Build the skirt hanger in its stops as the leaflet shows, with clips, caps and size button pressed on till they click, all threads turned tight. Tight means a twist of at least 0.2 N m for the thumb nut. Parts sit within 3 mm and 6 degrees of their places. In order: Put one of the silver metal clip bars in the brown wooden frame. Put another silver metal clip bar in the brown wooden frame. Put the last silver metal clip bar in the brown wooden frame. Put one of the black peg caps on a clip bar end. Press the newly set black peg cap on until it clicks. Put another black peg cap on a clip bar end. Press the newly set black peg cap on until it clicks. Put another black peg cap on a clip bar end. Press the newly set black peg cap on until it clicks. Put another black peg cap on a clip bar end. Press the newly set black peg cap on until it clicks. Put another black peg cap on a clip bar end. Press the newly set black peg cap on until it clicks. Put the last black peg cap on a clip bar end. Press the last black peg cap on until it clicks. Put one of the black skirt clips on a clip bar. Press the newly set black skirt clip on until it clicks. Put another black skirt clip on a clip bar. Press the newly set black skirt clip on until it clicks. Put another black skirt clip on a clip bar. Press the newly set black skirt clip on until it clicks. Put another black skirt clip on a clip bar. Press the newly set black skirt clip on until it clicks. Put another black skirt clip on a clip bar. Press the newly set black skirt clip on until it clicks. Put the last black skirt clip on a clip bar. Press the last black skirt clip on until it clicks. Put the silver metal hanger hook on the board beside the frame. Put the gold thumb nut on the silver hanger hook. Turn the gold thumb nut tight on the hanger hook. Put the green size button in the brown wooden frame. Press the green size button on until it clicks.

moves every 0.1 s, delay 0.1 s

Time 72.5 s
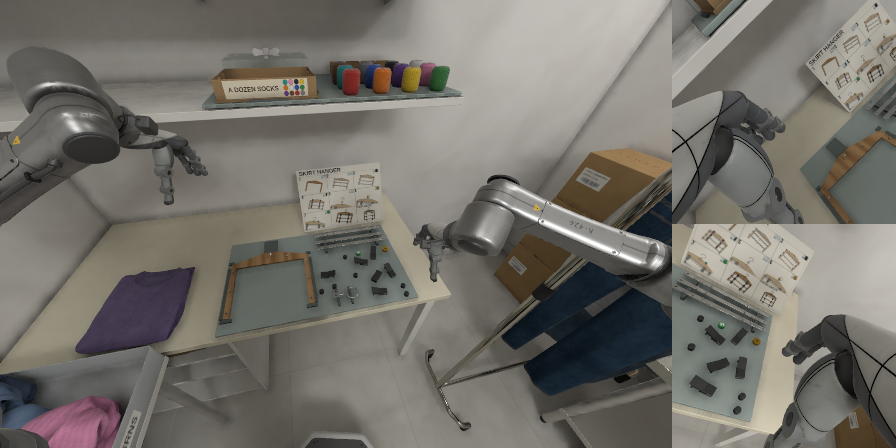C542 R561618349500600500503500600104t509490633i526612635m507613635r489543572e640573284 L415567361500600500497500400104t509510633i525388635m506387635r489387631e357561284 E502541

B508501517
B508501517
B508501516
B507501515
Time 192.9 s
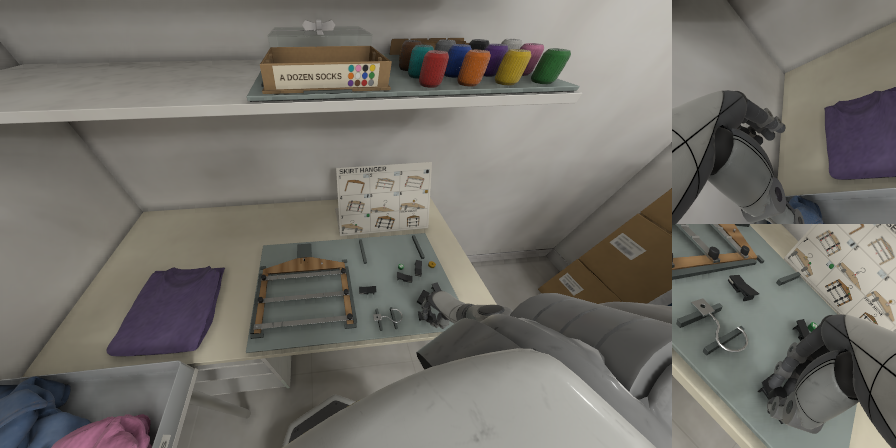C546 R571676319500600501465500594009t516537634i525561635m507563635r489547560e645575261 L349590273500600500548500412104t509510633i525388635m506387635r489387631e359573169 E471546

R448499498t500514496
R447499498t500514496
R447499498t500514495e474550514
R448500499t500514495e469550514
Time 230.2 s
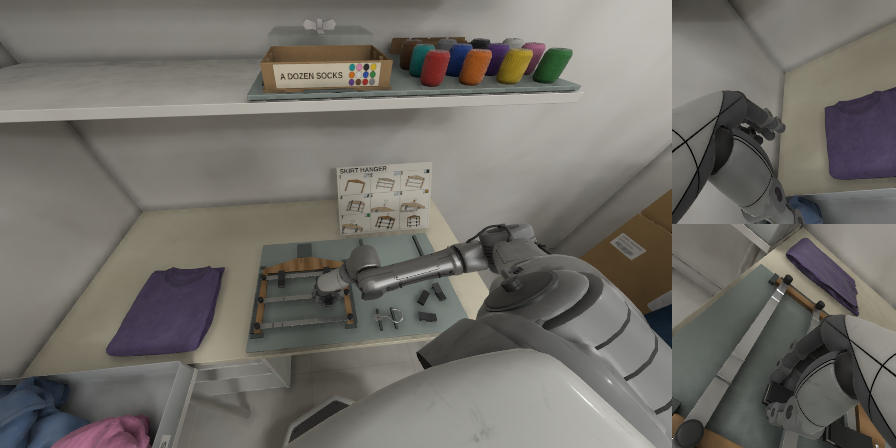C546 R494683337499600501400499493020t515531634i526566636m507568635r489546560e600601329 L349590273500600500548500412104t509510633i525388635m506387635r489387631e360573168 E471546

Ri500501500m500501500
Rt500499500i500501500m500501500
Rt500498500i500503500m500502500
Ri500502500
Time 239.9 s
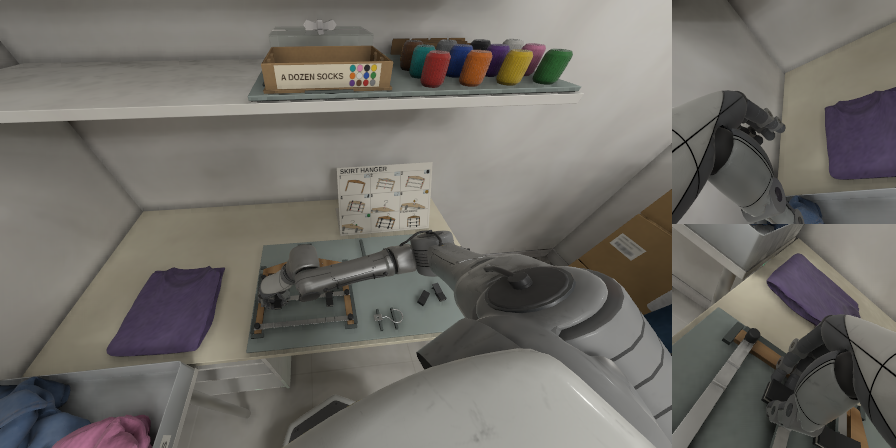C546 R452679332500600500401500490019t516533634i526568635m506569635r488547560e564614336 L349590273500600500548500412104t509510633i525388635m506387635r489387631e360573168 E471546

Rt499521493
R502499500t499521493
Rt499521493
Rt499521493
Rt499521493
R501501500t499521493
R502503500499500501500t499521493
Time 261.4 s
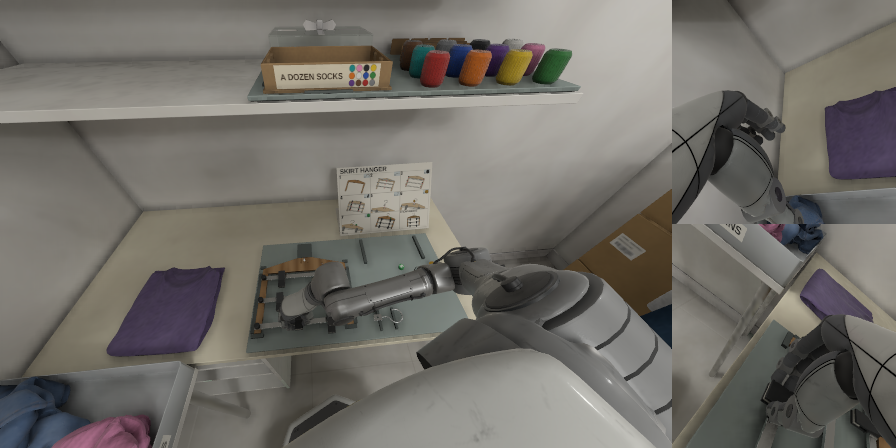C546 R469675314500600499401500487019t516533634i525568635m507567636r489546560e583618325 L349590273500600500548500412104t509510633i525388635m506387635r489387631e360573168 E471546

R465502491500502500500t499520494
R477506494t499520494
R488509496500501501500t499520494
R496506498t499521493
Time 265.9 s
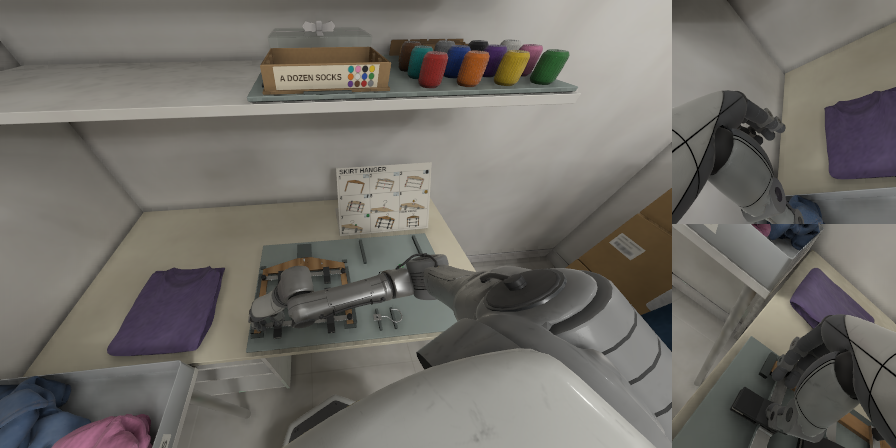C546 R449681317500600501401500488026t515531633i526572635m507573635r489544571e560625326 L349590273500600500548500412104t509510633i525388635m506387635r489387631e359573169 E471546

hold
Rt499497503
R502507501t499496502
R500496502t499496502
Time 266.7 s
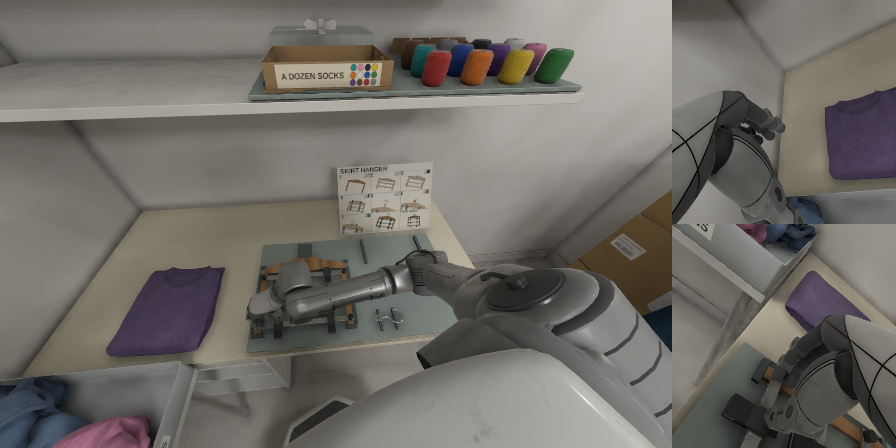C546 R449675316500600500401500488030t515527635i526572635m507573635r489544571e561623327 L349590273500600500548500412104t509510633i525388635m506387635r489387631e360573168 E471546

R501498499
hold
hold
hold
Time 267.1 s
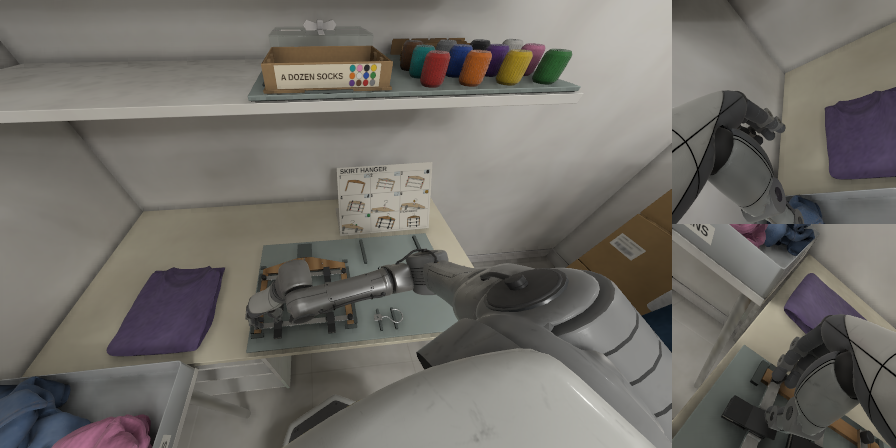C546 R449675316500600500401500488028t515528634i526572635m507573635r489544571e561623328 L349590273500600500548500412104t509510633i525388635m506387635r489387631e360573168 E471546

Ri500501500
Rt499495501i499507502m500495497
Rt497483502i497521503m499482484
Rt495471501i494531501m499473463
Rt495468498i495531497m500481453
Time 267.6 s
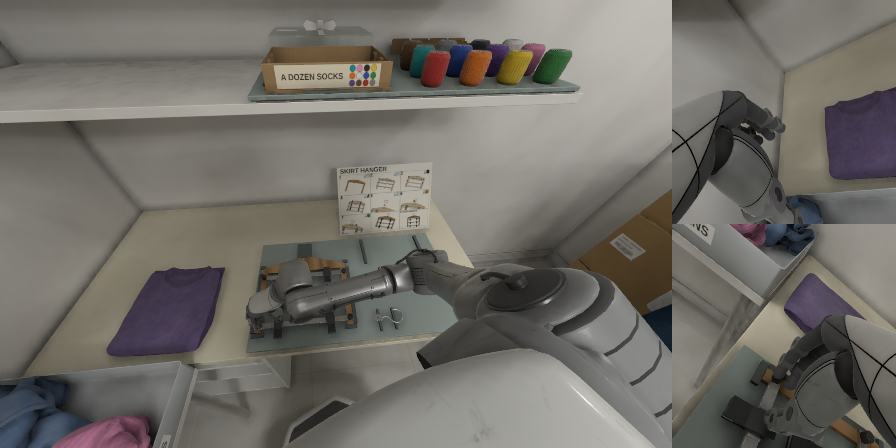C546 R449675316500600500401500488035t514523635i525581638m506566630r489544571e561623328 L349590273500600500548500412104t509510633i525388635m506387635r489387631e360573168 E471546

Rt497478497i494519496m501492468
Rm501501483
Rm500501494
hold
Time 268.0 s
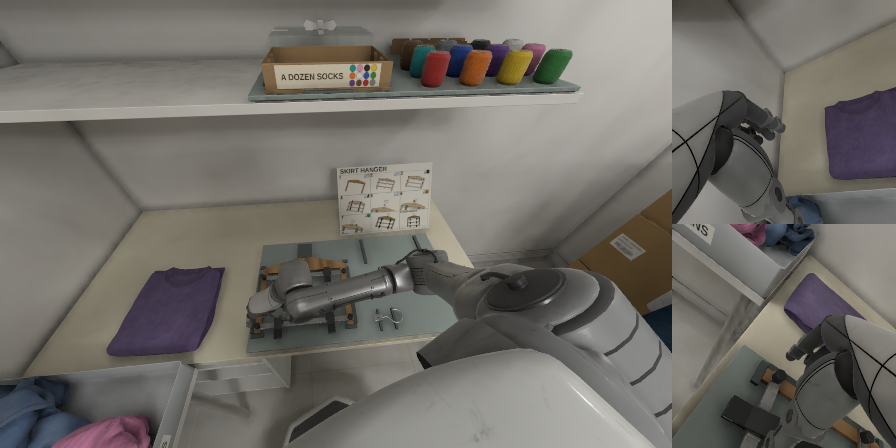C546 R449675316500600500401500488071t509491634i517610635m506546584r489544571e561623328 L349590273500600500548500412104t509510633i525388635m506387635r489387631e360573168 E471546

R503499500t500502500i499498500
R512499501500501500500t501505500i500495500
R523499502500503500500t501508500i499492500
R533499502500509501500t502510500i500494499
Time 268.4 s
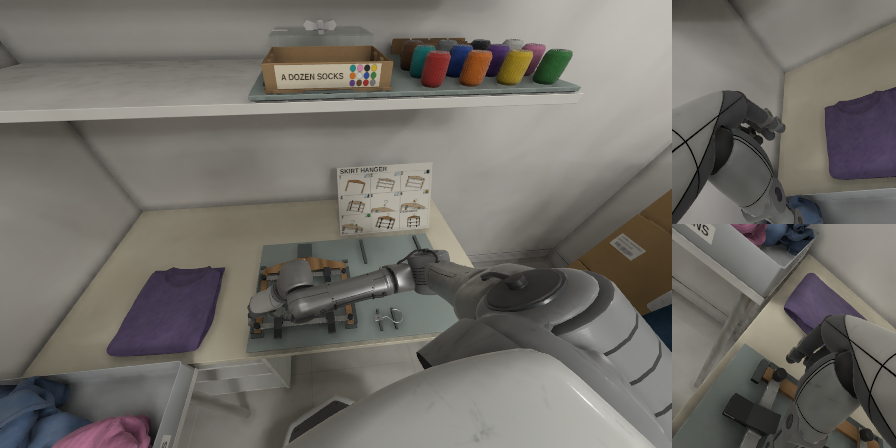C546 R451675317500600500401500488067t509493634i516605636m506547581r489544571e563623328 L349590273500600500548500412104t509510633i525388635m506387635r489387631e360573168 E471546

R541500503500516501500t502510500i500495498
R548501503500521500500t502511498i500495499
R552501504500524499500t502510495i500493497
R553501504500526499500t503510491i500490493
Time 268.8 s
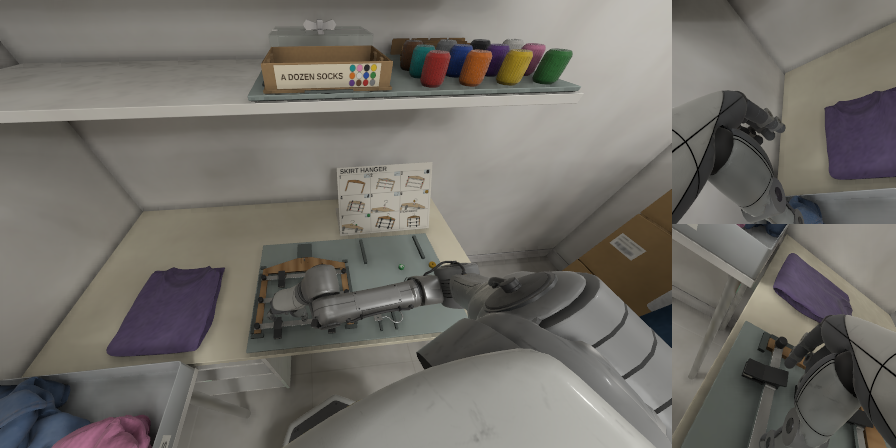C546 R467675318499600500400499510050t511506633i516597635m506547581r489544571e580626318 L349590273500600500548500412104t509510633i525388635m506387635r489387631e360573168 E471546

R554501504501526500500t502510490i500490490
R555500504501526500500t502510493i500490491
R555500504500526499500t502509497i501491495
R555501504500526499500t501507499i501490498e534494454
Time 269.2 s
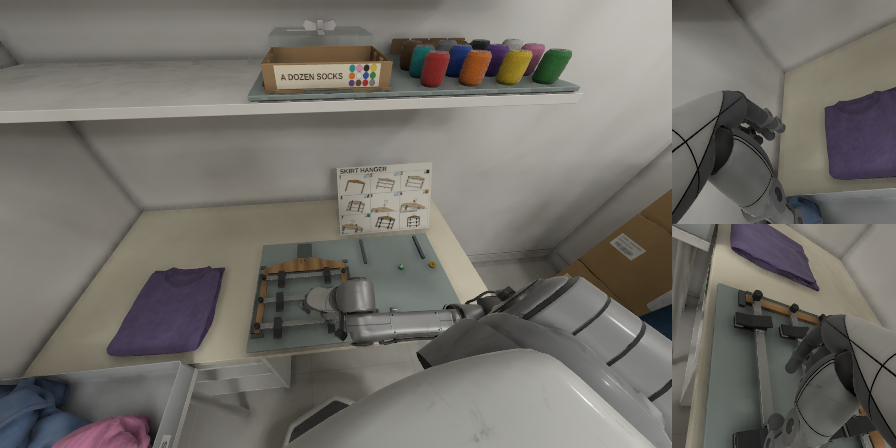C546 R489675320499600500411499546030t515519623i516584625m506547581r489544571e600628297 L349590273500600500548500412104t509510633i525388635m506387635r489387631e360573168 E471546

R554502505501526499500i501490500
R554501505501526499500t500502500i501490500
R554501504501526499500t500503500i500495500
R555501504501526499500t501505501i501496500
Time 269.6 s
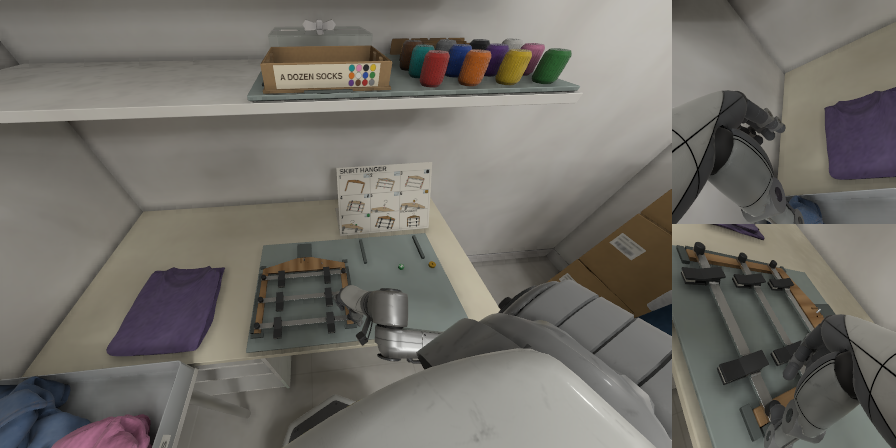C546 R512675323499600500435500576018t516526622i518572624m506547580r489544571e613624277 L349590273500600500548500412104t509510633i525388635m506387635r489387631e360573168 E471546

R553501504500526499500t500504500i500498500
R547502503500526499500t501504500e507493461
R538505503501524499500t500501499i500498499
R525509502501519499500t500506498i501493497m500500498r500500499
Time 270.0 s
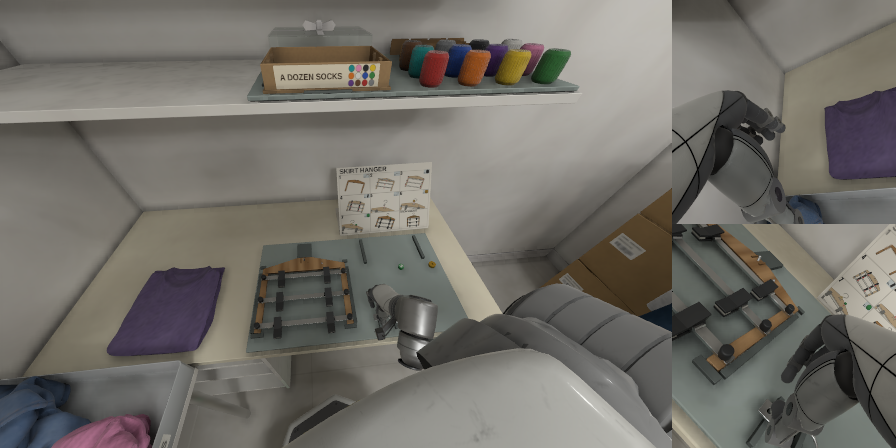C546 R534675324499600499468500595012t516530622i518569624m506547580r489544571e620620258 L349590273500600500548500412104t509510633i525388635m506387635r489387631e359573169 E471546

R514512501501514499500t500502500i500499500m501500500r500500501
R506508500t500503500i500497499m501500500r500500499
R502503499500502500500t500507499i501493498m500500497r500500497
Rt500500501i500502501m499500501r500500501
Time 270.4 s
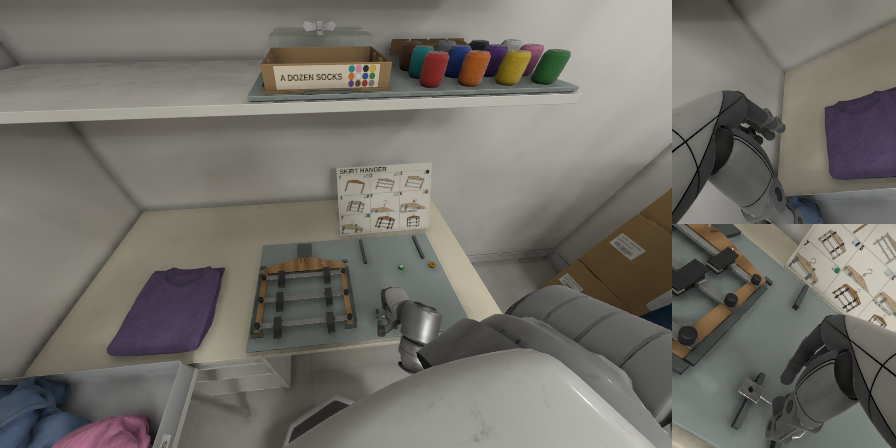C546 R541679325500600501488499599007t517534621i518566623m507547579r489544571e617622250 L349591274500600500548500412104t509510633i525388635m506387635r489387631e360573169 E471546

Rr500500502
R501502499r500500502
R500510499500501500500
R500517498500502500500
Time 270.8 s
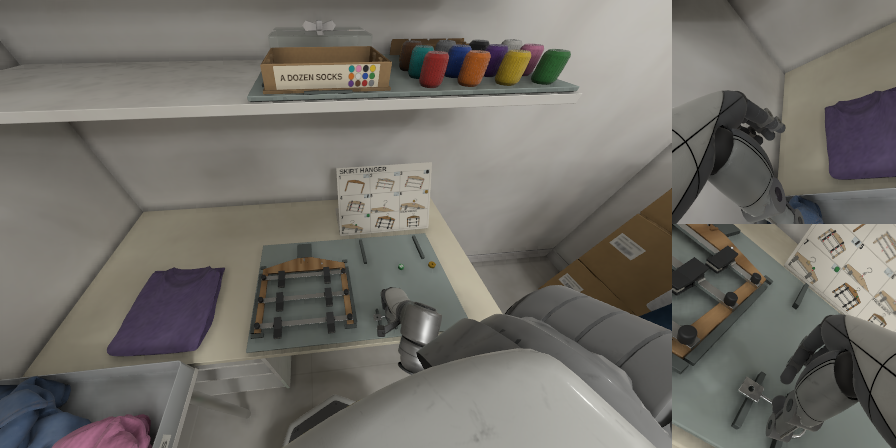C546 R541680325500600500488500599007t517534622i519568624m506547580r489544571e616622249 L349591273500600500548500412104t509510633i525388635m506387635r489387631e360573169 E471546

R500516498
R500512499
R501506500
hold
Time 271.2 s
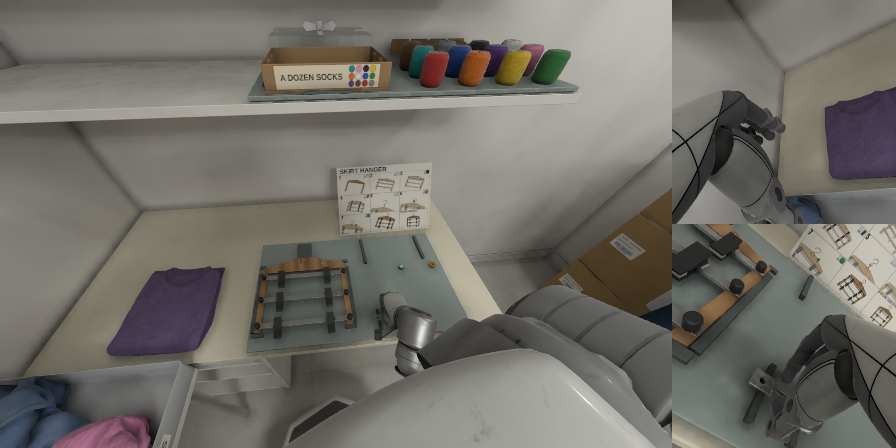C546 R541686325500600500490500600007t517534622i519568624m506547580r489544571e614624247 L349591273500600500548500412104t509510633i525388635m506387635r489387631e360573169 E471546

hold
Rt500501500i500499500
Rt501504500i500496500
R501501500t501505500i500495500
Rt501505500i500495500
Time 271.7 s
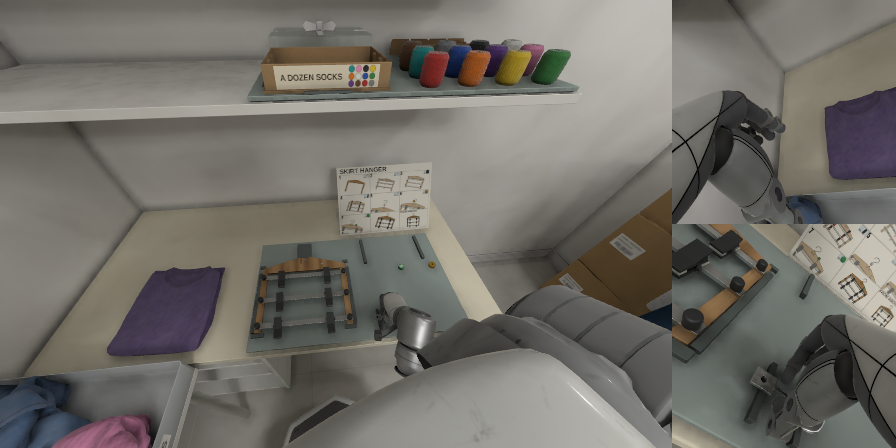C546 R541687325500600500490500600004t517536622i519566624m506547580r489544571e614624247 L349591273500600500548500412104t509510633i525388635m506387635r489387631e360573169 E471546

R501500499t501505500i501494500
Rt501505500i501494500
Rt501505500i501494500
Rt500502500i500497499
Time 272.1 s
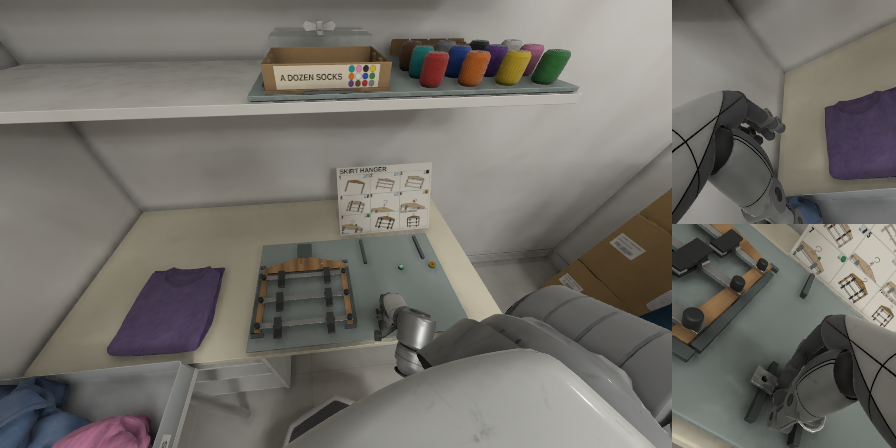C546 R541687325500600500490500600000t518542622i520560624m506547580r489544571e614624247 L349591273500600500548500412104t509510633i525388635m506387635r489387631e360573169 E471546

Rt501505498i501494497m500500499r500500499
Rm500500498r500500498
Rt501506498m500500497r500500497
R501499500t500505498
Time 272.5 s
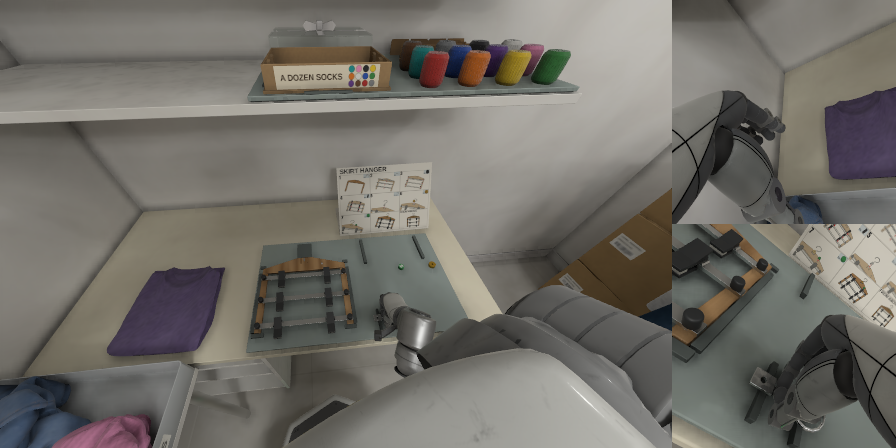C546 R541687325500600500490500600000t519544622i520557624m506547579r489544570e614624247 L349591273500600500548500412104t509510633i525388635m506387635r489387631e360573169 E471546

R501492500t500505498m500500498e505497504
R500484500500498500500t500505498r500500499
R496477504500492501500
R490474510500486502500t500507497i500494497m500501498r500501498
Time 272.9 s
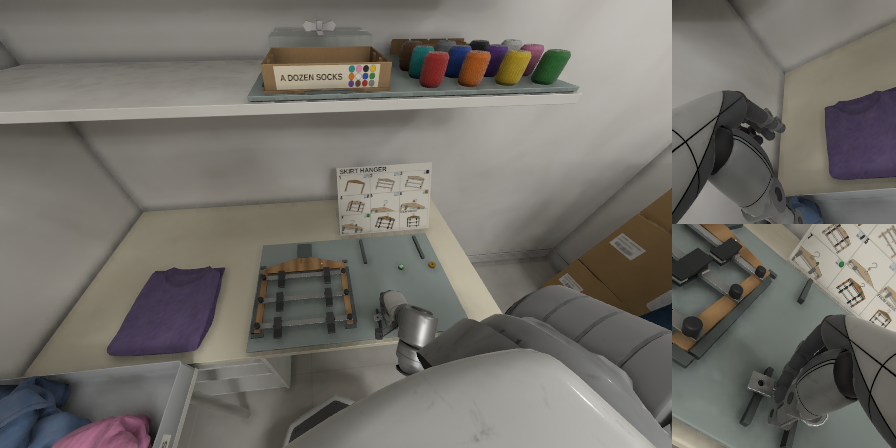C546 R540682325500600500488500599000t519544622i520557623m506547576r489544568e615623249 L349591273500600500548500412104t509510633i525388635m506387635r489387631e360573169 E471546

R478480521499481503500
R466490531499479503500t501508497i501493497m500500498e503497564
R460496537499478503500t501509496i502492496r500500499
R459499538499477503500t501510496m500500498r500500499
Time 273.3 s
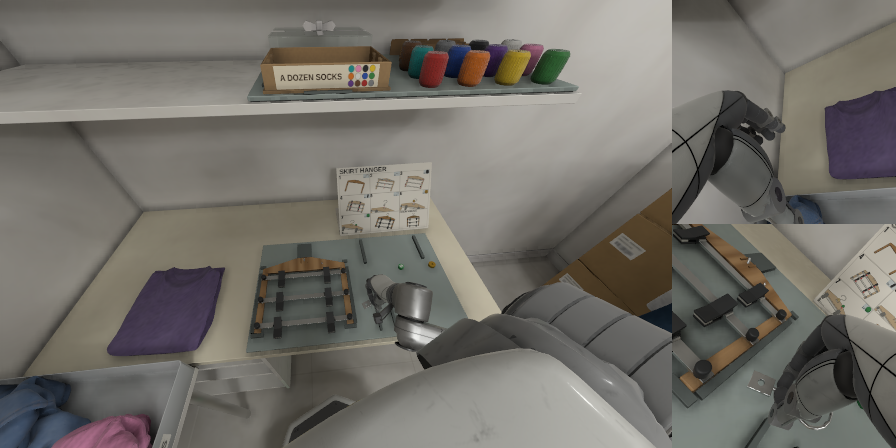C546 R529676335497600499460499592000t519544622i520557623m507547574r489545566e619620268 L349590273500600500548500412104t509510633i525388635m506387635r489387631e359573169 E471546

R459499537498477503500t501511495i501491495r500500498
R459498536498477503500t501512495i501490495
R459498536498477503500t501513494i501489494m500500499
R459499537498477503500t501514494r500501499
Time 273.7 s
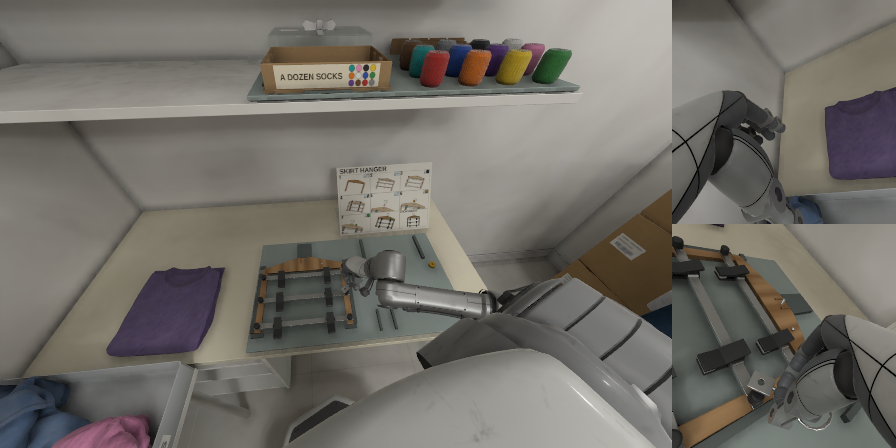C546 R511676351495600495432500573000t519545623i520556624m507547573r489545564e613617297 L349590273500600500548500412104t509510633i525388635m506387635r489387631e360573168 E471546

R459499538498478503500t502514493i503488493m500500499
R458499538497478503500t502515493i503487493m500501499r500501499
R458498538497477502500t502516492i503486492m500501498r500500499
R458498538497477502500t502517492
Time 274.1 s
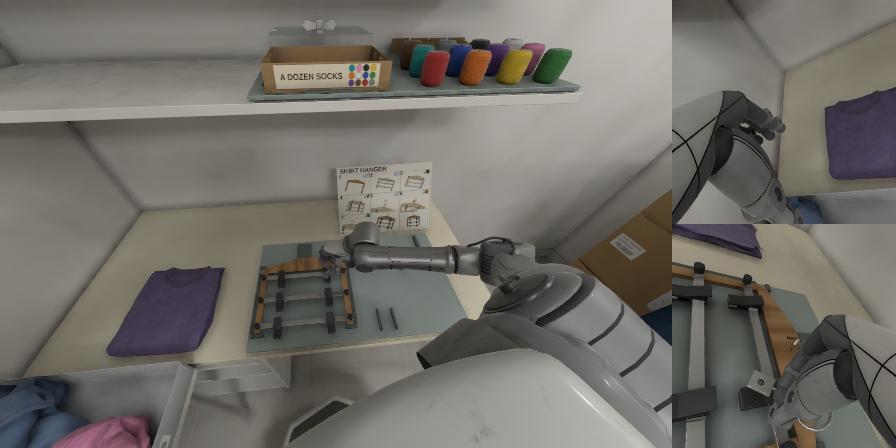C546 R492676366495599489411500546000t519545623i519556624m507548571r489546563e599608324 L349590273500600500548500412104t509510633i525388635m506387635r489387631e360573168 E471546

R458498538497478502500t502517491i503485491r500500499
R459498538498478501500t502518491m500500499r500501499
R464501533498478501500t502519490i503484490
R471505525498479501500t502519489i503483489m500500498r500501499
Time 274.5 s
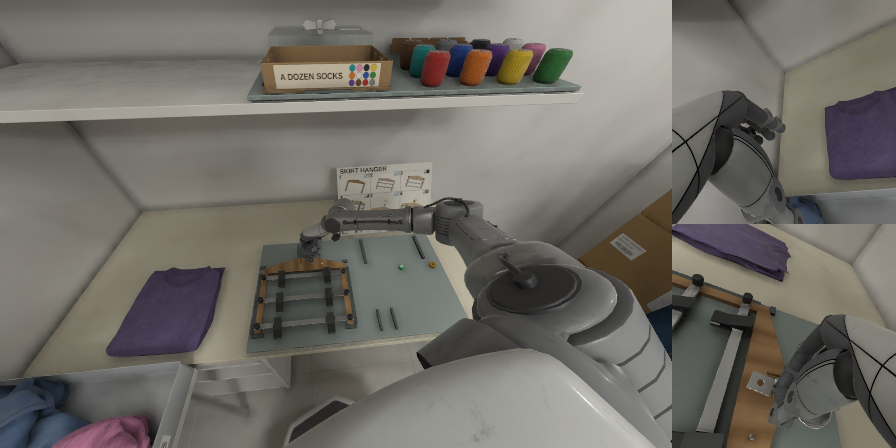C546 R475676382498599483401500514000t519545623i520557624m507548570r489546562e575596345 L349590273500600500548500412104t509510633i525388635m506387635r489387631e360573168 E471546

R482511513498482501500t502520489r500500499
R493514504499487500500t502520489
R500510500500494500500t502520489
Rt502520489r500500499
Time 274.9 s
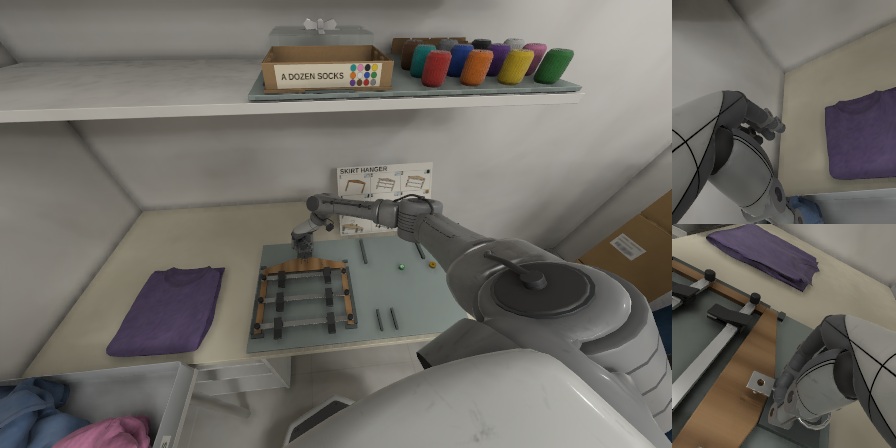C546 R469682387502598480400500490000t519545623i520556624m507548568r489546561e553598349 L349590273500600500548500412104t509510633i525388635m506387635r489387631e361573167 E471546

Rt502520489
Rt502520489
R500499499500500499500t502520489
R499499499500503492500t502520489
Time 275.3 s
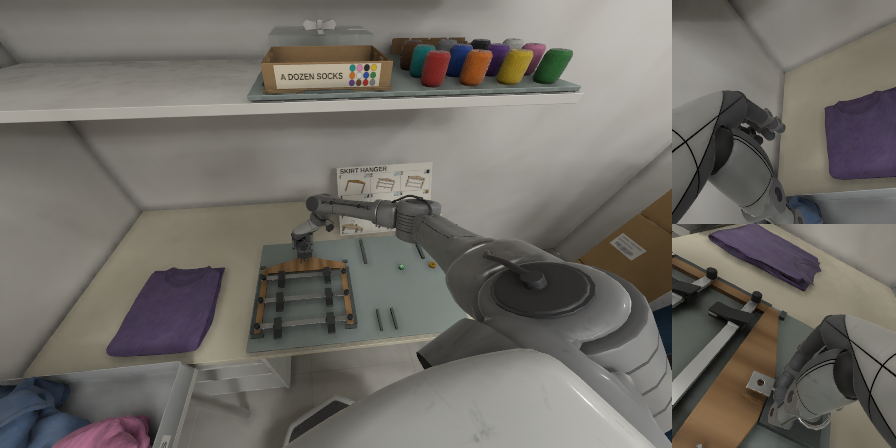C546 R469682387502598480400500490000t519545623i520556624m507548568r489546560e552598349 L349590273500600500548500412104t509510633i525388635m506387635r489387631e360573167 E471546

R499499500500506487500t502520489
R500499500500505490500t502520489
R500499499t502520489
Rt502520489
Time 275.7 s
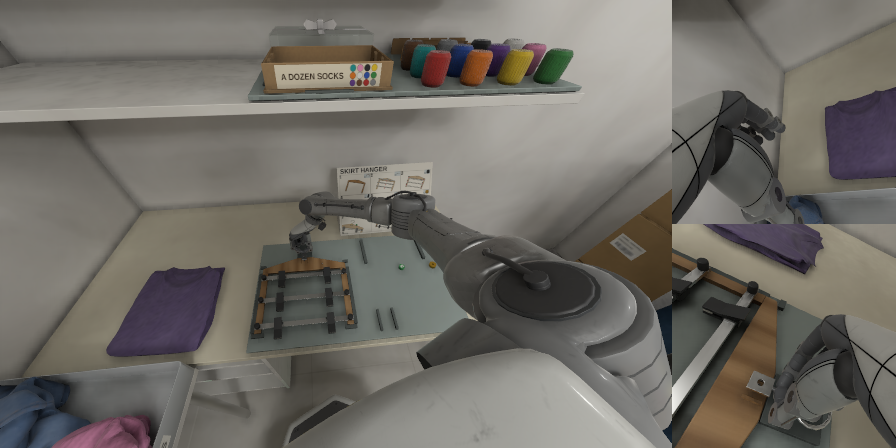C546 R469682387514597479401513496000t519545623i520556624m507548568r489546560e549596350 L349590273500600500548500412104t509510633i525388635m506387635r489387631e360573167 E471546

Rt502520489
Rt502520489
R502501499t502520489
R502504499t502520489i503483490
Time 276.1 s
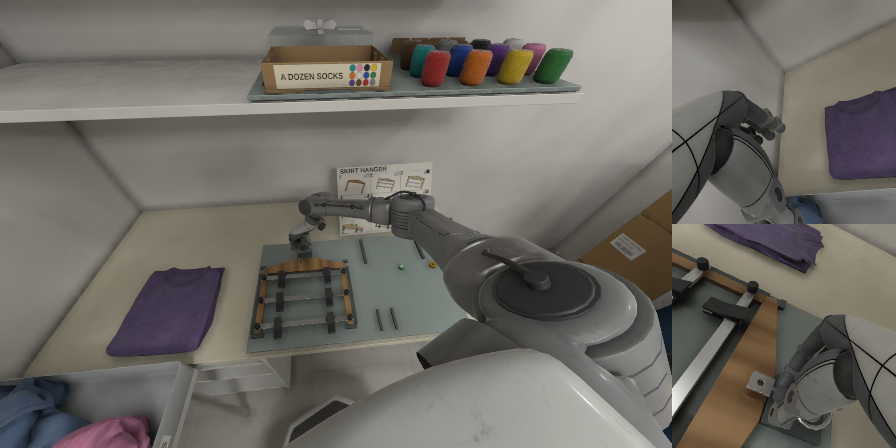C546 R468682387514597480401513496000t519545623i520556624m507548568r489546560e549596350 L349590273500600500548500412104t509510633i525388635m506387635r489387631e360573167 E471546

R501506499t502520489
R501507499t502520489
R501507499t502520489
R501507499t502520489
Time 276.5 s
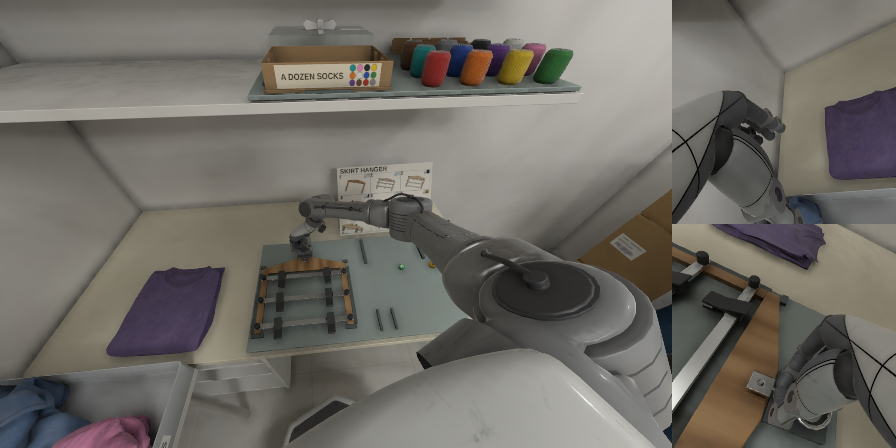C546 R468685387513597479401513496000t519545623i520556624m507548568r489546560e547597349 L349590273500600500548500412104t509510633i525388635m506387635r489387631e360573167 E471546

R502504499t502520489
Rt502520489
Rt502520489
Rt502520489
Rt501516492i502487493
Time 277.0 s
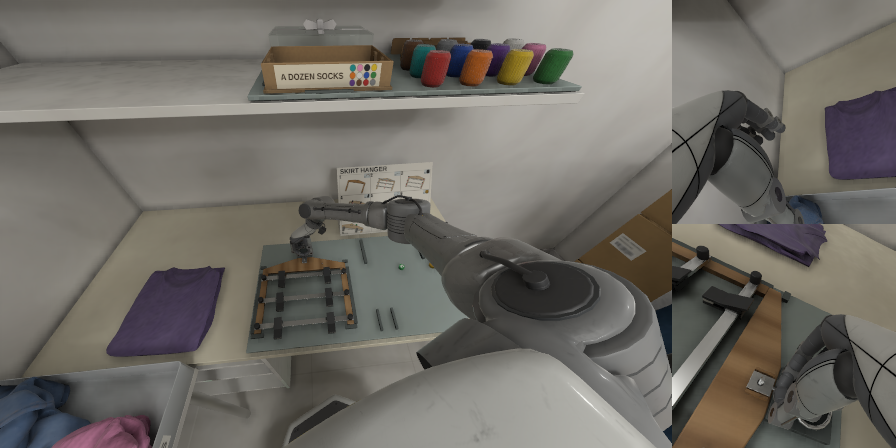C546 R468687387513597480401513496000t519545623i520556624m507548568r489546560e546598349 L349590273500600500548500412104t509510633i525388635m506387635r489387631e360573167 E471546

Rt501505498i501496498
Rt500499500i499500500
Ri499501500
Rt500499500
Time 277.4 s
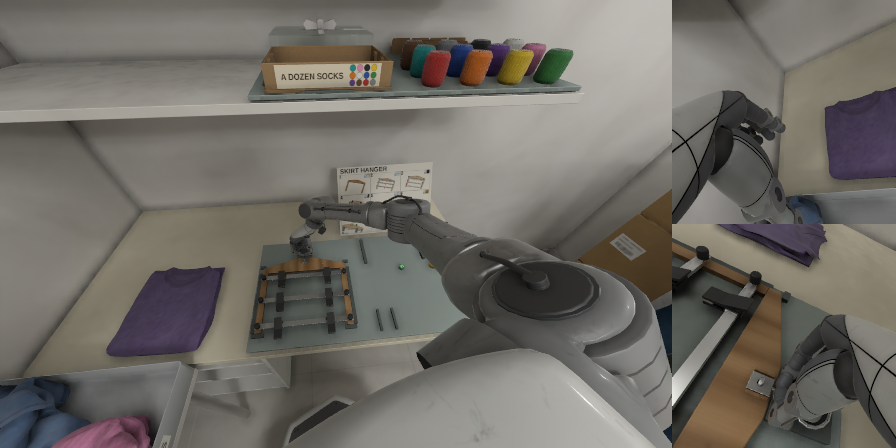C546 R468687387513597480401513496000t518544623i520557624m507548568r489546560e546598349 L349590273500600500548500412104t509510633i525388635m506387635r489387631e360573167 E471546

Rt500499500i500502500
Rt500497500i500504500
Rt499494500i499508500m500499504r500499503
Rt499491500i498512500m500499507r500499506
Rt499492500i498513500m500498508r500499507
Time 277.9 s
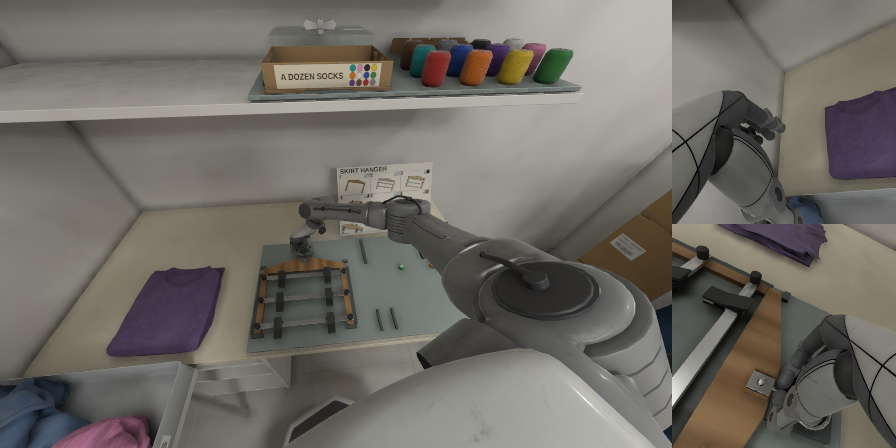C546 R468687387514597480401513496000t518539623i520562623m507548570r489546562e546598349 L349590273500600500548500412104t509510633i525388635m506387635r489387631e360573167 E471546

Ri497511500m500500507r500499506
Ri498508500m500500505r500499505
R501499500r500499504
R501492500i499503501m500500502r500499502
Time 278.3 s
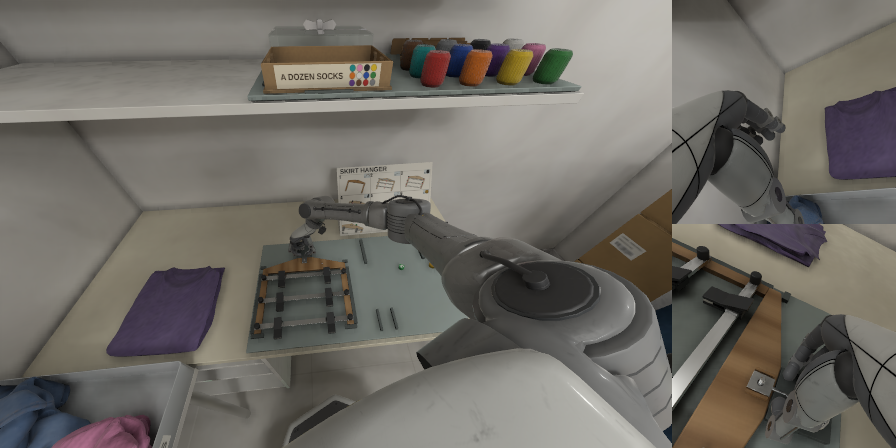C546 R468687387513597480401513496010t517533623i518572622m507547579r489544570e546598349 L349590273500600500548500412104t509510633i525388635m506387635r489387631e360573168 E471546

R501484499i499501502
R501479499i500496501
R501478499i501494500
R502485499
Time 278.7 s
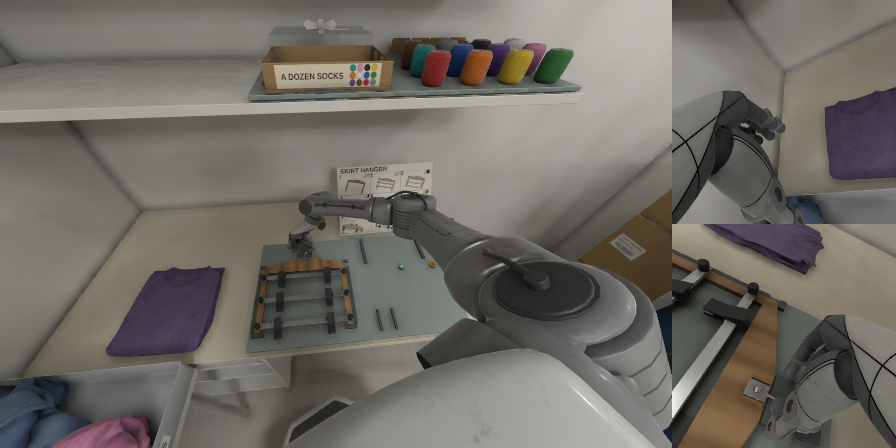C546 R468680387514597480401513496011t517533623i517573624m507547580r489544571e549596350 L349590273500600500548500412104t509510633i525388635m506387635r489387631e360573167 E471546

hold
hold
hold
R501499500t500499500i500501502m500500501
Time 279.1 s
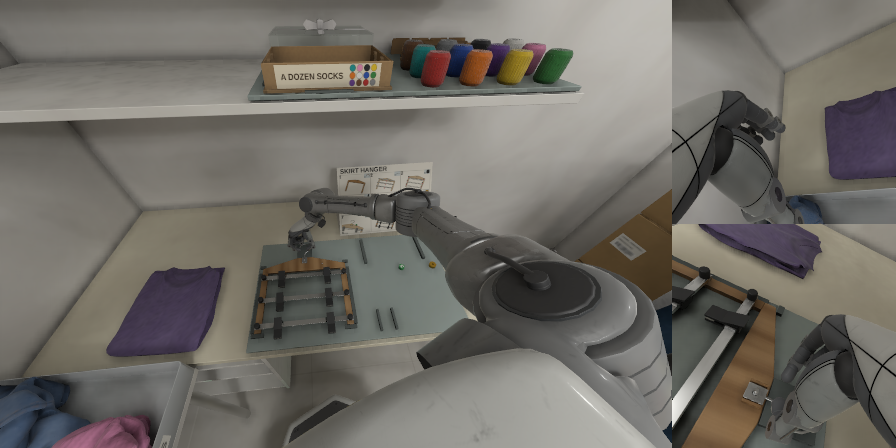C546 R469678387514597480401513496009t517533623i518569624m507547580r489544571e551594351 L349590273500600500548500412104t509510633i525388635m506387635r489387631e360573167 E471546

Rt498492506i499511508m499501512
Rt495477512i501525513m498514536
Rt493464510i504535509m499545550
Rt494467504i504528503m499560541
Ri506516499m502546518
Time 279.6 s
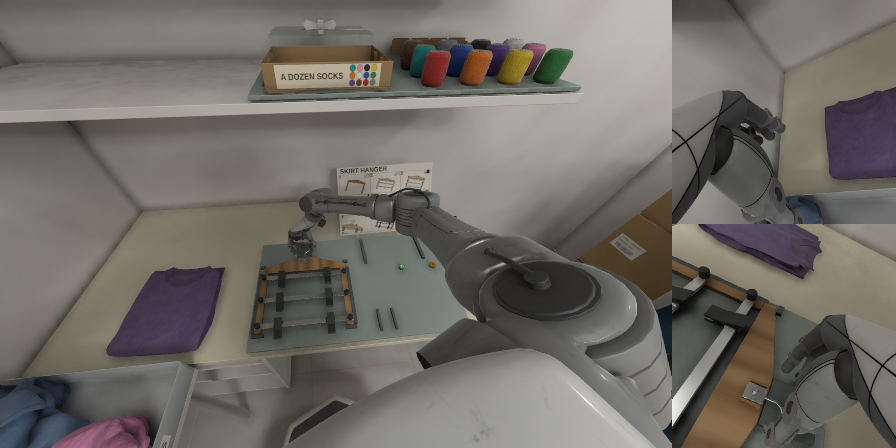C546 R469678387514597480401513496050t512512635i519595637m505560617r489544571e551594351 L349590273500600500548500412104t509510633i525388635m506387635r489387631e360573167 E471546

Rt499491498i505506498m502527502
Rm501511499
hold
Rt500499500i500501500
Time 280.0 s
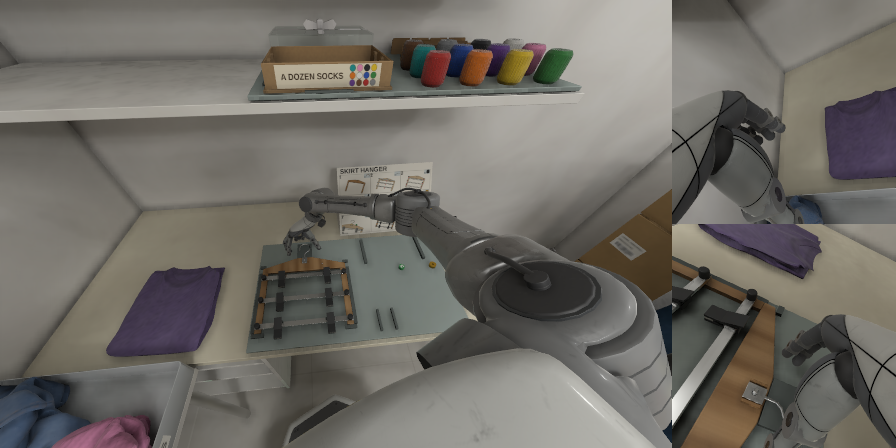C546 R468678387514597480401513496104t509491633i525611635m507611635r489544571e551594351 L349590273500600500548500412104t509510633i525388635m506387635r489387631e360573167 E471546

R505497499t501505501i500494501m500495500
R512493498501500501500t501509501i500490501m500491500
R523492498t502512500i500488500m500488500
R535494496501500501500t502510500i500489500m500489500e532493500
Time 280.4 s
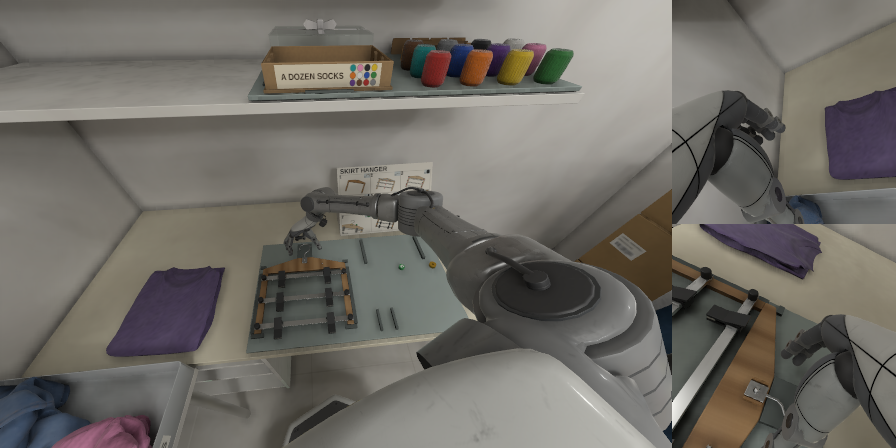C546 R471677387513597480401513496096t510495634i526606636m506608635r489544571e555593351 L349590273500600500548500412104t509510633i525388635m506387635r489387631e361573167 E471546

R544497495501500501500t502509500i500490500m500489500e540492497
R551499495502499502500t501509500i500489500m500489500e545494493
R554500495502499502500t502510500i500489500m500489500e545494490
R555500495502499502500t502511500i500489500m500489500e543492489
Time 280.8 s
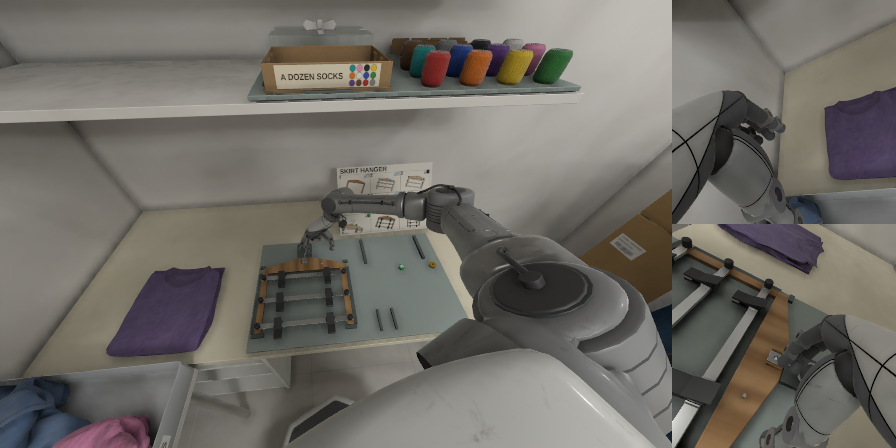C546 R488675385511598483401511496069t512508634i526592635m506594635r489544571e572590350 L349590273500600500548500412104t509510633i525388635m506387635r489387631e360573167 E471546

R555500494t502510500i500489500m500489500
R555500494501499501500t502510500i500495500m500494500
R554499495502499502500t500502500i500496500m500495500
R554499494502499502500t500502500m500497500
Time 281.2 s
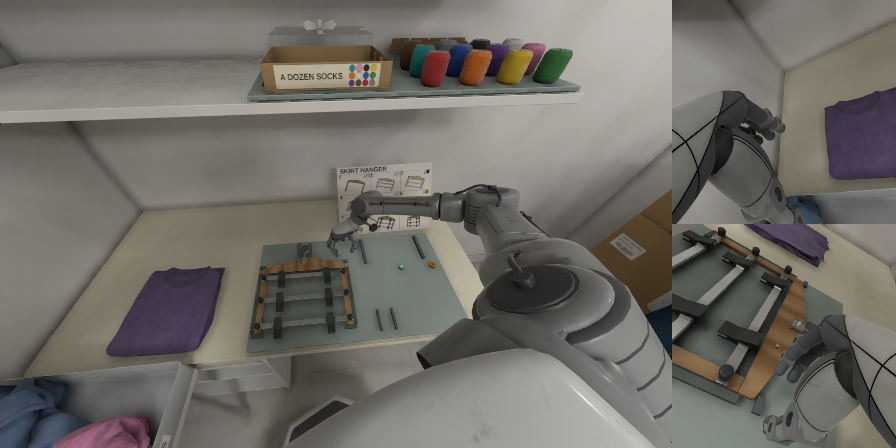C546 R511675384509599486400509495043t514520634i526579635m506581635r489544571e592586344 L349590273500600500548500412104t509510633i525388635m506387635r489387631e360573168 E471546

R554499494502499501500m500499500
R554500495502499501500t501511498i499494499m500496499r500500499
R554500495502499501500t500502500i500499500m500499500r500500501e526485485
R554499494502499501500t500505500i500497500m500497500r499500500
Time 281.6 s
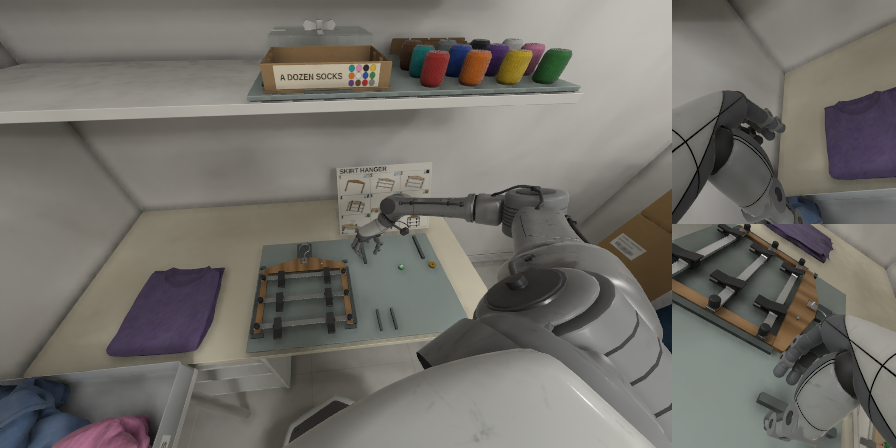C546 R534675382507599490400506494037t514524634i525576635m506578635r489543571e607580336 L349590273500600500548500412104t509510633i525388635m506387635r489387631e360573168 E471546

R553499494502499502500t499497501i501503501m500501501r500500501
R554500494502499502500i500502500
R554500495502499501500
R554499495502499501500
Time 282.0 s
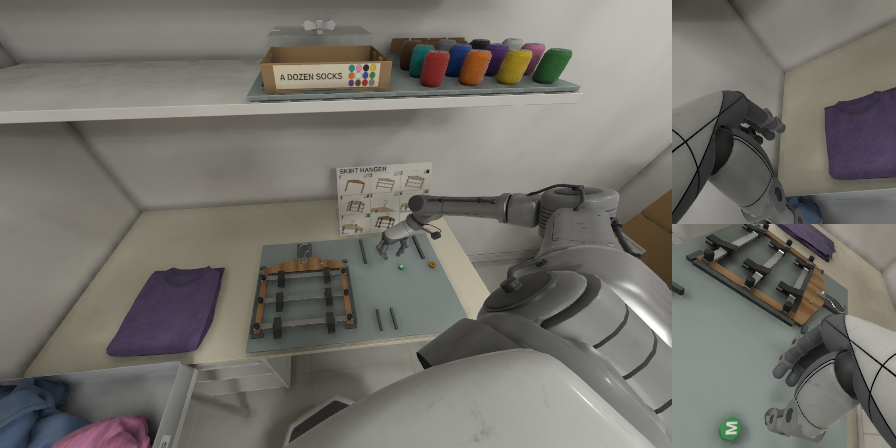C546 R557675380504600494400504493035t514526634i526576636m506577635r489543571e618574328 L349590273500600500548500412104t509510633i525388635m506387635r489387631e360573168 E471546

R554499494501499502500
R554500494501499502500e511493488
R550500495502499501500
R543501495502499501500
